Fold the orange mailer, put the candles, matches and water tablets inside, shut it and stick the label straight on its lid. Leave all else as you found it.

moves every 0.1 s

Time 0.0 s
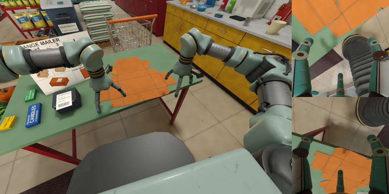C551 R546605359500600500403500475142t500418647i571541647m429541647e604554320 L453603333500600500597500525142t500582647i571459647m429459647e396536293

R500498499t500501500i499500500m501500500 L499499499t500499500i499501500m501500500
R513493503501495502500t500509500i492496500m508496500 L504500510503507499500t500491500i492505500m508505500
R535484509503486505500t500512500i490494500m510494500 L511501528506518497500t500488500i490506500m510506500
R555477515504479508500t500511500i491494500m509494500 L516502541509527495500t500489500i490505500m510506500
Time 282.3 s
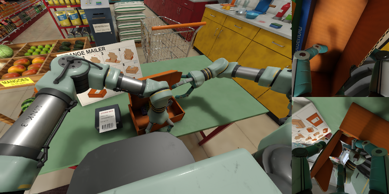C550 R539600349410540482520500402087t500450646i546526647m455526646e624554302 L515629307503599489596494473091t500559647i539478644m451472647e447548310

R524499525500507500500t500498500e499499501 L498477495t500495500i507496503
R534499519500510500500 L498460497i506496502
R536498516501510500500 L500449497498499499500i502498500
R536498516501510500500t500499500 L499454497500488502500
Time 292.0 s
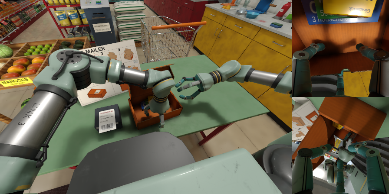C551 R543597340409540487515500401050t500466645i527516644m472516645e632552289 L516624318501600496574502567089t500553646i546474647m455474646e449542309

R509457509510494508500 L494435494e490461495
R494456525513495511500t500490502e489494521 L479445484
R486467543514495511500e477496538 L461460473500501500500
R482477556514496511500 L446475468500506500500
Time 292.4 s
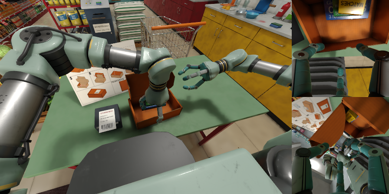C550 R546583349406532484522517404067t500458646i535520646m464521646e628550295 L509601313501600497575502567091t500554646i547473647m454473646e439529308

R481482560514497511500 L438485469501512500500
R481484559512498510500 L434490477502519500500
R483485555510499508500 L432492486503524500500
R488489536506500505500 L431493498503527500500
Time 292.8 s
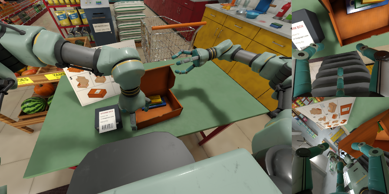C551 R540576371404522485523534409068t500458646i536520646m463521646e615552312 L486597305501600499587499550091t500554646i547473647m454473646e417523301

R494494516 L430494506503528501500
L430495511503528501500
L430495512504528501500
L430495513504528501500
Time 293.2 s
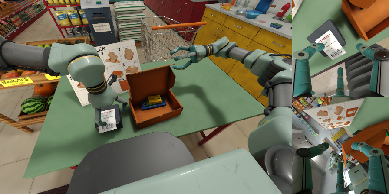C551 R539575375403521485521537410068t500458646i536520646m463521646e611553315 L461595308501600503599498516091t500554646i547473647m454473646e394520287

L430495513504528502500
L430495513504528503500
L434495512504527503500
R500499498 L455496507503518502500
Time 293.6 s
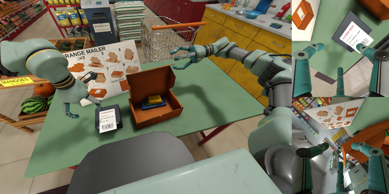C551 R539575375403521486521537409068t500458646i536520646m463521646e611553315 L435593314501600508598500481091t500554646i547473647m454473646e378519270

L479498502501509501500
hold
hold
hold
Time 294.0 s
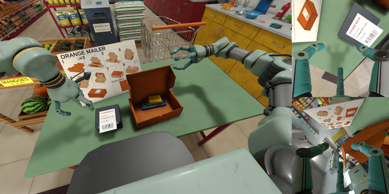C551 R539575375403521486521537409068t500458646i536520646m463521646e611553315 L430593315501600509596501473091t500554646i547473647m454473646e375519267

R482498491501499500500
R465498482502499500500
R458498474505498501500e503499498
R467498471508498501500
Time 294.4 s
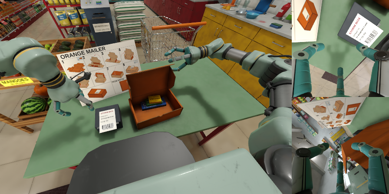C551 R529575370403521485523539411068t500458646i536520646m463521646e612553314 L430593314501600509596501473091t500554646i547473647m454473646e375519267

R486498467515497502500
R502499463521496502500
R512501460526494502500i500501501
R513502460528493502500
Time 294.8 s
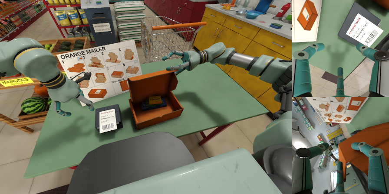C551 R527576358404522485525560424068t500458646i536520646m463520646e620553306 L430594314501600509596501473091t500554646i547473647m454473646e375519267

R512505463529493502500
R510508467530492501500m501501500
R508511470530492501500m501503500
R506512474528492501500
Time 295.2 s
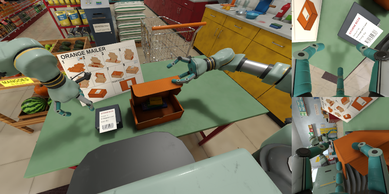C550 R531579346405526485530584454068t500458646i536521647m463518646e628554297 L430593315501600509596501473091t500554646i547473647m454473646e375519267

R504509482519495501500
Rm502505500
R500501497502499500500m502506501
hold
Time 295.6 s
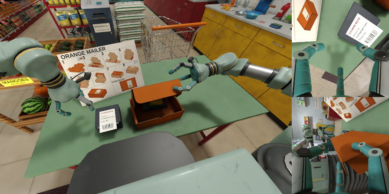C550 R533581341405527485531590470068t500458646i536521647m463519646e630554294 L430593315501600509596501473091t500554646i547473647m454473646e375520267

Rm502506500
hold
Rm501505500
Rm501505500
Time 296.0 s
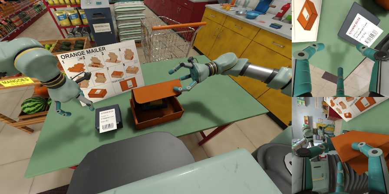C550 R533581341405527485531590470068t500458646i536521647m464521647e630554294 L430594315501600509596501473091t500554646i547473647m454473646e375519267

R500501497502500500500
R502508488510499500500
R504515478519498500500
R504521473524497499500
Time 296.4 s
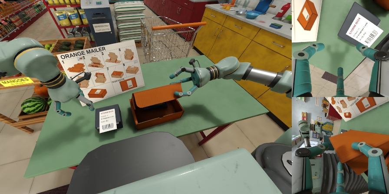C550 R534585336405529488531594485068t500458646i536520647m463522647e632554290 L430594315501600509596501473091t500554646i547473647m454473646e375519267

R503524474525496498500
R501526480524495497500i500501499
R499527486523493497500
R497525490521493496500m502503500
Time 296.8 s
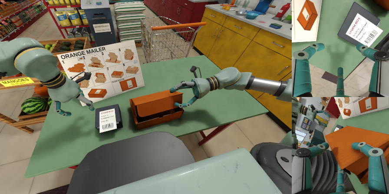C550 R534595330407535491534593516069t500458646i536520646m463523647e635555285 L430593315501600509596501473091t500554646i547473647m454473646e375520267

R497522490519493495500m502502500
R498519488517493495500
R499516487515493495500
R499510490510495497500m503500500
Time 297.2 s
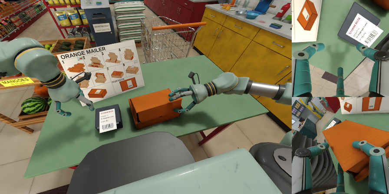C550 R534602326410543492537585539071t500458646i542518646m463523647e635555284 L430594315501600509596501473091t500554646i547473647m454473646e375520267

Ri495503501
Ri493502501
R498502498499500499500i491502501m502501500
Ri490502500
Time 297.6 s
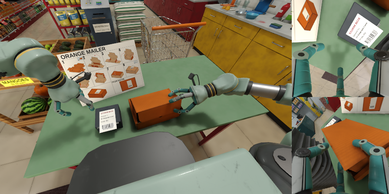C550 R534602326410544492537583542071t500458646i543517646m464521647e635555284 L430593315501600509596501473091t500554646i547473647m454473646e375520267

R498501498i489503500m502501500
R498501498499499500500t500505500i489505500m505498500
R499502500503497500500i491504500
R499504501507495501500t500505500i492503500m505498500
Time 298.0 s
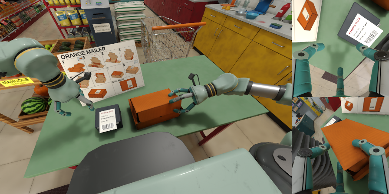C550 R534603326410544492536582543068t500462646i543517646m464519647e635555284 L430594315501600509596501473091t500554646i547473647m454473646e375520267

R499504502508495501500
R498503502506497501500
hold
Rt500503500i493503500m507503500
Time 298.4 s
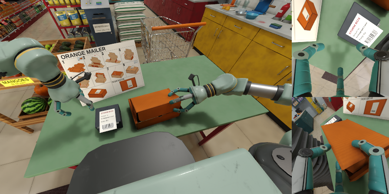C550 R534604327410543492533578552063t500464646i541517646m464514647e635556285 L430593315501600509596501473091t500554646i547473647m454473646e375520268

Rt500510498i485498498m515498497
Rt500516495i476493495m523493493
Rt500510497i482497497m517497496
R499499500t500504500i490500499m509499499
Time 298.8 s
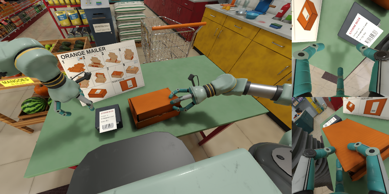C550 R534604327410543492533579552039t500477643i530512644m476510644e635556285 L430594315501600509596501473091t500554646i547473647m454473646e375520267

Rt500502501i492501499m507500499
R498498499498500499500t500501500i494500499m507500499
R491497497491502497500t500496501i497502500m502502500
R484496495482504494500t500487502i503505501m494507501
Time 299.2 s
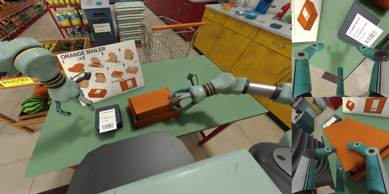C550 R532604326411545490536581546041t500475645i530511645m475512645e634556285 L430593315501600509596501473091t500554646i547473647m454473646e375520267

R482497494477507491500t500482503i507508502m489510502e492497518
R486500495477510489500i508508502m488509502
R490503497478513489500t500493500i506508501m493505500
R493505498478514489500i504508501m497502500
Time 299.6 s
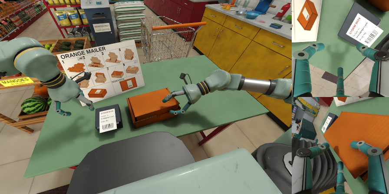C550 R528604325416553487551585516066t500459647i537516646m464521647e632555290 L430593315501600509596501473091t500554646i547473647m454473646e375519267

R494508500478515490500i503508501
R494510502480514490500t500499500i502508501
R496508501487510493500i501509500
Ri500509500
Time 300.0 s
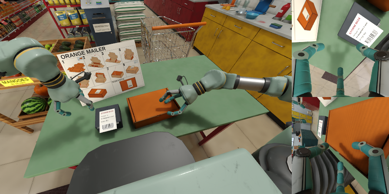C550 R526607326420559488560580491069t500458646i538520647m464521647e630555294 L430593315501600509596501473091t500554646i547473647m454473646e375519267

R499500499498501499500
R500500498499500500500
Ri500508501
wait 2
R500486498
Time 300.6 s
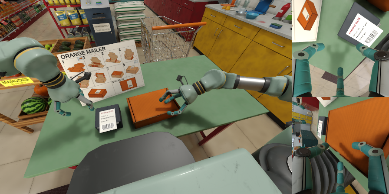C550 R526607326420559488560579490069t500458647i537520647m464521647e630555294 L430593315501600509596501473091t500554646i547473647m454473646e375519267

R500472498i500508501
R500460499i500504500
R500460499i499496499
R499472498i499494499
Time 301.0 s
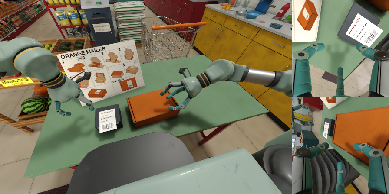C550 R526594326420559488560579489070t500458647i537525647m464521647e631552293 L430593315501600509596501473091t500554646i547473647m454473646e375519267

R499486498
hold
Ri500499500
hold
B499500500
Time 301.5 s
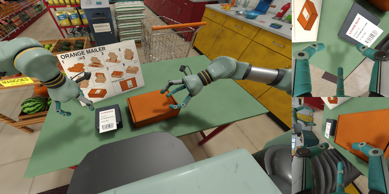C550 R526593326420559488560579489068t500458647i536521646m464521647e631551292 L430593315501600509596501473091t500554646i547473647m454473646e375519267

B492500499
B479499496
B463497493
B451497491
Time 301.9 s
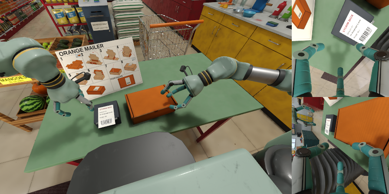C551 R527593324420559487560579489068t500458647i537521646m464521647e631551292 L430594313501600508596501473091t500554646i547473647m454473646e375519266

B443497490
B441496489
B444496490
B451497491
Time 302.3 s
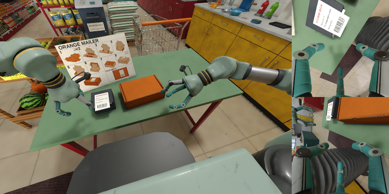C550 R526592326420559488560579489068t500458647i537521646m464521647e629551297 L430593315501600509596502473091t500554646i547473647m454473646e374519271

B463498493
B478499495
hold
hold
